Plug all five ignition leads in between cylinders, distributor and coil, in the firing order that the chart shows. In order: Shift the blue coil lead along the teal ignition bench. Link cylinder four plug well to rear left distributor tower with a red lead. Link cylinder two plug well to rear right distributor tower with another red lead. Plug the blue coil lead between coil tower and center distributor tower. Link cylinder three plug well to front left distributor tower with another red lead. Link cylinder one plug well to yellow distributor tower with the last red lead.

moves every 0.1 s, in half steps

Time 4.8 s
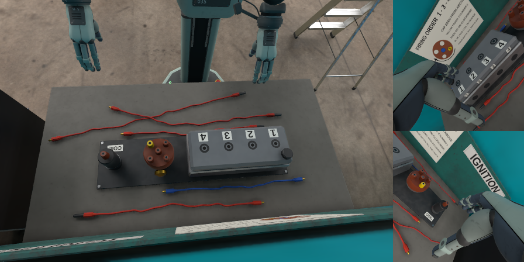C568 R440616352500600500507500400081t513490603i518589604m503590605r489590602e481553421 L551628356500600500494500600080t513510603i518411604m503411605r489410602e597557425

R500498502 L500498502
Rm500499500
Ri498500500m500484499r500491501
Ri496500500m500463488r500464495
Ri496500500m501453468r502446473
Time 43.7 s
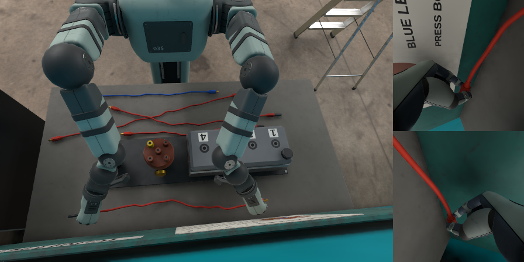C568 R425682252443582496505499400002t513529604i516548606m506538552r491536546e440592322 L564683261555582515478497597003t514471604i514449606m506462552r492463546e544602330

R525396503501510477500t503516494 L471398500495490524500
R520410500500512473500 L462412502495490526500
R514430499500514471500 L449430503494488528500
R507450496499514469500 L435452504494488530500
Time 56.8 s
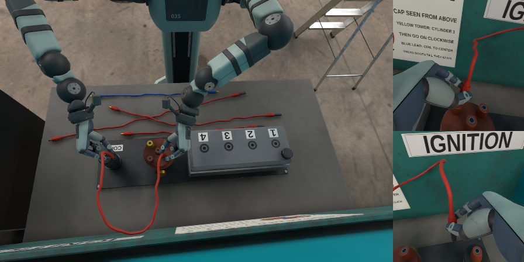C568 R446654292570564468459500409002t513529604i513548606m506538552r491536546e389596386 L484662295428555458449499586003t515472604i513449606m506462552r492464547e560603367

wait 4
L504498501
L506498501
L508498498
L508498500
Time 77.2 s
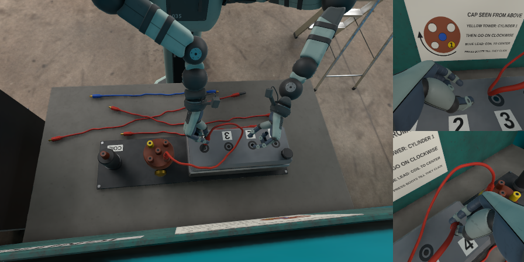C568 R517657305565567465428542445000t498533602i515540604m506538552r491536546e455582365 L558663309428564474466499594015t513480605i512441605m505464562r492466555e613601403

R495504497529514483500
R496506499529514483500
R494506499529514483500
R494506499527514484500
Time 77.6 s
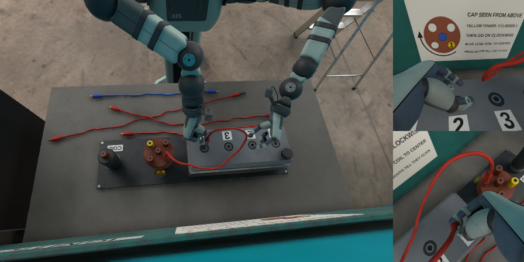C568 R517658305570566473429560463000t496533601i515540604m506538552r491536546e452585363 L558663309428564474466499594015t513480605i512441605m505464562r492466555e613601403

R496504499524510487500
R496502499516508490500
R496500501509504494500
hold
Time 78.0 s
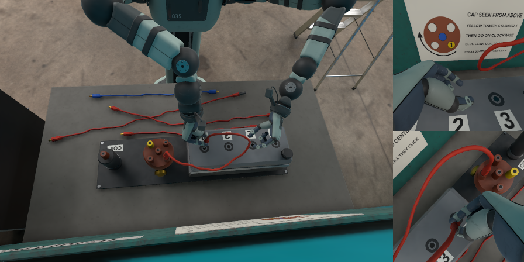C568 R517659304573564476432569476000t495533601i515540604m506538552r491536546e451587362 L558663309428564474466499594015t513480605i512441605m505464562r492466555e613601403

R498498502
hold
hold
hold
R498502500
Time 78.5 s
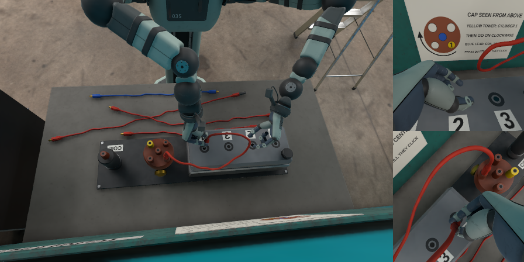C568 R517659304573564477432569476000t495533601i515540604m506538552r491536546e451587362 L558663309428564474466499594015t513480605i512441605m505464562r492466555e613601403

R500506500
R502508500 L497498503
R502508500
R500508500
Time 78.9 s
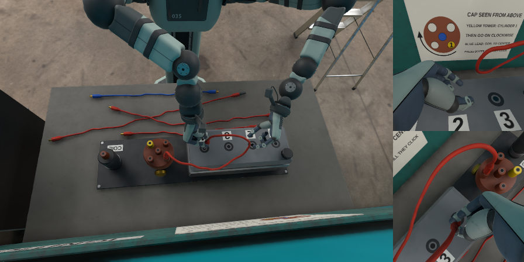C568 R518660304573564477432569476000t494533601i514540604m506538552r491536546e452589361 L558663309428564474466499594015t513480605i512441605m505464562r492466555e613601403

R498506500
R498506502
R497508503
R497508503
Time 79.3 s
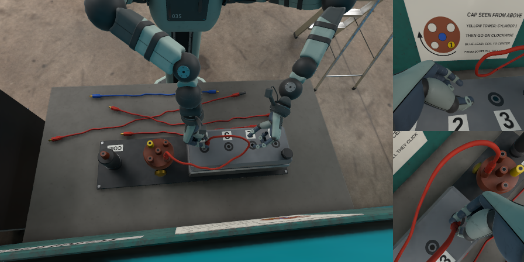C568 R518662304573564477432569476000t494533601i515540604m506538552r491536546e452590361 L558663309428564474466499594015t513480605i512441605m505464562r492466555e613601403

R496508501
hold
hold
hold
hold
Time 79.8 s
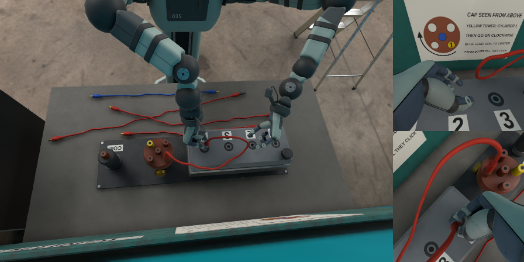C568 R518663303573564477432569476000t494533601i514540604m506538552r491536546e452590361 L558663309428564474466499594015t513480605i512441605m505464562r492466555e613601403

R492504502
R490510500
R490514500
R494518501t519520496i503485492
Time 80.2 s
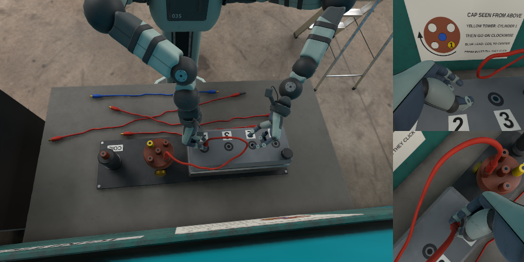C568 R517665303574563477432570476000t494531601i515539604m506538552r491536546e451591360 L558663309428564474466499594015t513480605i512441605m505464562r492466555e613601403

R496522501t520524493i504482490 L498498500
R496526501t520528491i504480488
R498524500t521530489i505477486
R496528501t521533486i505476483
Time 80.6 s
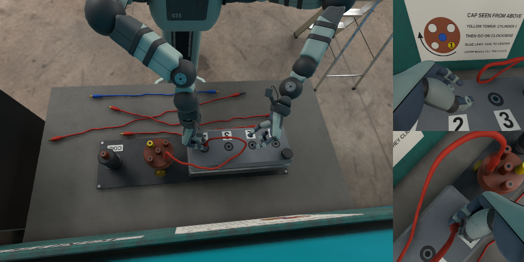C568 R517667303574563477433570476000t494531601i516535603m506538552r491536546e451593359 L558663310428564474466500594015t513480605i512441605m505464562r492466555e612601403

R496532499t520529490i503482489
R496532499t520523495i502490495m500499502r500499502
R498526500t520520496i501496497
Rt520511501i499505503m500499503r500499503
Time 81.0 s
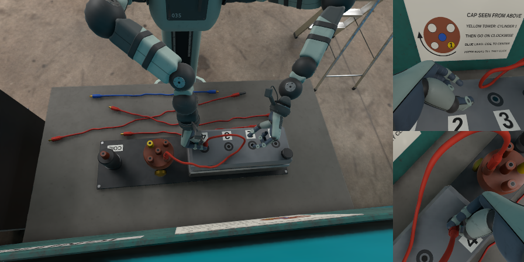C568 R516670303574563477433570476000t493535600i517527599m506537554r491535548e451594359 L558663309428564474466500594015t513480605i512441605m505464562r492466555e612601402

Rt519507502i498509504m500499503r500499503
Rt520504503i498512505m500499504r500499504
R500516502t520502504i497515506m500500504r500499504
R500518502m500500504r500499504
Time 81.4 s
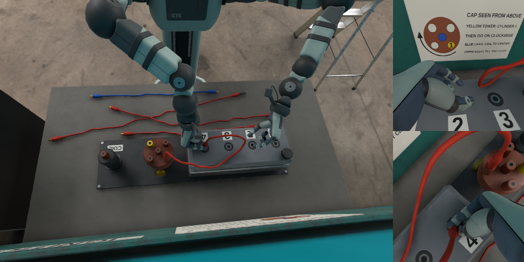C568 R516670303574563477432570476000t493534601i517528599m506537559r491534553e451594359 L558663309428564474466499594015t513480605i512441605m505464562r492466555e612601402

R500520502
R502520502
R502520502m500500502r500500501
hold
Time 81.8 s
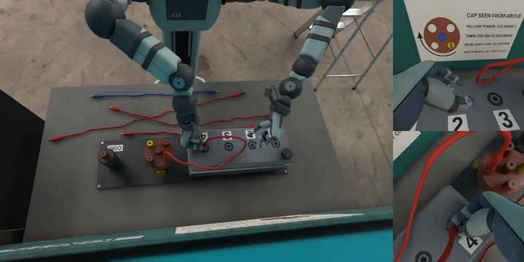C568 R516671303574563477433570476000t492533601i517528599m506536561r491533555e451595359 L558663310428564474466500594015t513480605i512441605m505464562r492466555e612601402

hold
hold
R502522502
R502526502
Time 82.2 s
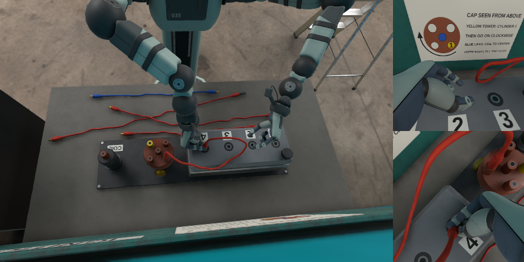C568 R516671303574563477432570476000t492532601i517528599m506536562r491534555e451595359 L558663309428564474466499594015t513480605i512441605m505464562r492466555e612601402

hold
hold
hold
R505524503
R505526503
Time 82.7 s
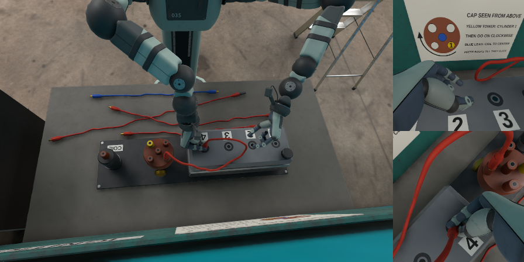C568 R516672303573564476432569476000t492532602i517528599m506536561r491534555e452595359 L558663310428564474466500594015t513480605i512441605m505464562r492466555e612601402

R505526503500500500500
R505526503
hold
hold
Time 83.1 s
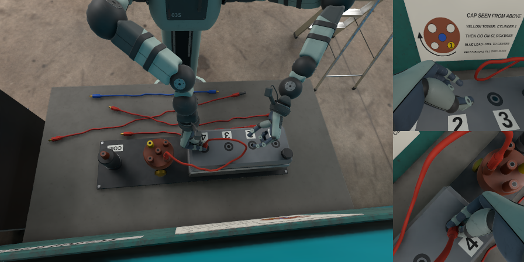C568 R516672303573564476432569476000t492532602i517528599m506535560r491534555e452595359 L558663310428564474466500594015t513480605i512441605m505464562r492466555e612601402

R502518502t520504503i497515506m500501501
R500510502t519499503i497520506
R499502504494498501500t516493503i496525507
R497492505489496505500t516490503i496528506
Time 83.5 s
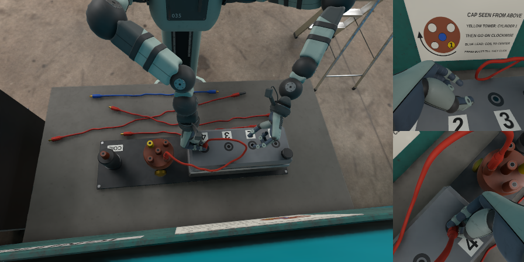C568 R516672303573564476431568475000t492531601i516529600m506535561r491534555e452595359 L558663309428564474466499594015t513480605i512441605m505464562r492466555e612601402

R493490508481490508500t519490503i496532505m500501501
R494486510474488512500t520490503i497528501m500501502
R493484508468488515500t519491502i498519499
R493488506468488515500t520494501i498515500
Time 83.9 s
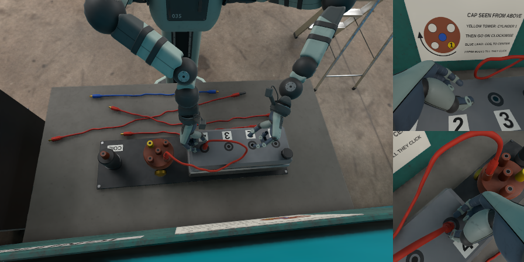C568 R515670305569566472429557459014t506521603i513558604m506536562r491534555e452591360 L558663310428564474466499594015t513480605i512441605m505464562r492466555e613601403

R493492504468486515500t519496500
R495492503468486515500t517499499i499506501
R497490503469486517500t514501499i499504501
R501488504468486515500t510503499i499501501
